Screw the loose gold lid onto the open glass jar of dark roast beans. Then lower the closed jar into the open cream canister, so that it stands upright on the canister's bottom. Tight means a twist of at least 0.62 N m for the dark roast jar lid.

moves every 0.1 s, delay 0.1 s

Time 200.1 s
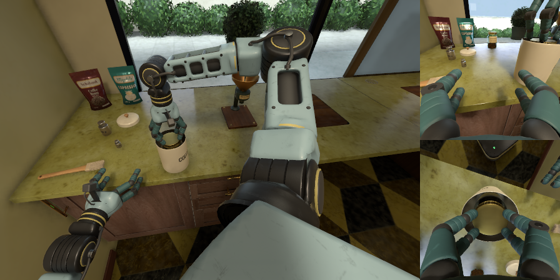C544 R465601354500600500410500457040t519473630i519529631m481528631r481473631e540533341 L429617324503518598600500497094t519555631i519445631m481445631r481555631e428614193

R500503498
R500503498
R501498498
R501498499
hold
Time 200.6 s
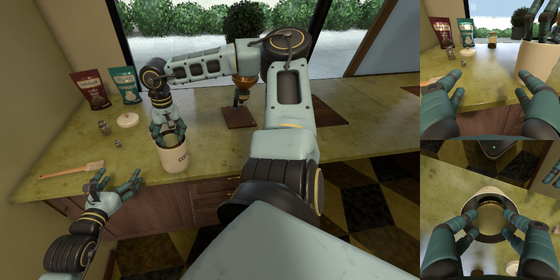C544 R465602354500600500410500457040t519473630i519529631m481528631r481473631e540534341 L429617324503518598600500497094t519555631i519445631m481445631r481555631e428614193

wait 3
R500499498t499530488i500456477m500456477r500543477
Rt499519494i500469489m500470489r500530489
Rt499502499i500492498m500492498r500507498
Rt499494500i500504500m500505500r500494500
Rt499493501i500506500m500506500r500493500
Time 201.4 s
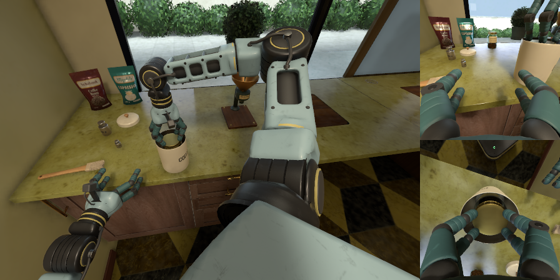C544 R465602354500600500410500457040t519472630i519528631m481528631r481472631e540533341 L429617324503518598600500497094t519555631i519445631m481445631r481555631e428614193

Rt500493501m500507500r500493500
Rt500497501m500504501r500496501
Ri500501500
Rt500501500
Rm500499500r500501500
hold
R501497498
R501492498
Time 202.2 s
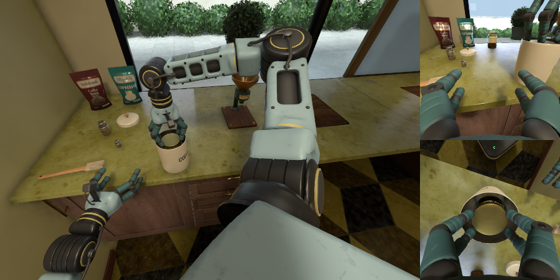C544 R465602354500600500410500457051t518466631i519534631m481534631r481466631e540533341 L429617324503518598600500497094t519555631i519445631m481445631r481555631e428614193

R501483498
R501473499t500491500i500509500m500510500r500491500
R500462499t500483500i500517500m500517500r500483500
R500455499
R500450498
